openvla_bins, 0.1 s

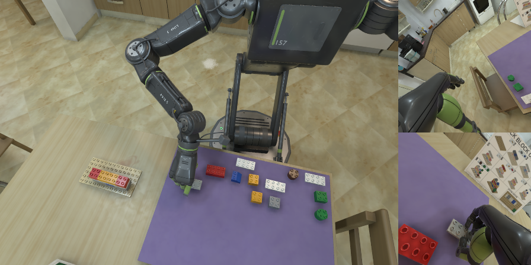R -32 167 744, -1 55 84, -22 82 -53, 11, tips 17 28 106, 18 65 107, 6 43 69, -10 41 61, -22 39 56. L 551 26 491, 0 53 85, 11 -84 53, 96, tips 15 12 123, 21 -106 124, 4 -106 125, -13 -107 122, -28 -104 102. Base. Camera 738, -1 -53 -85

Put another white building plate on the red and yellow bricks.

111 124 125 128 128 128 0 128 128 128 129 127 128 128 128 128 128 128 127 129 129 127 128 128 128 128 128 128 255 128 128 128 128 128 128 128 128 128 128 128 128 128 128 128 128 128 128
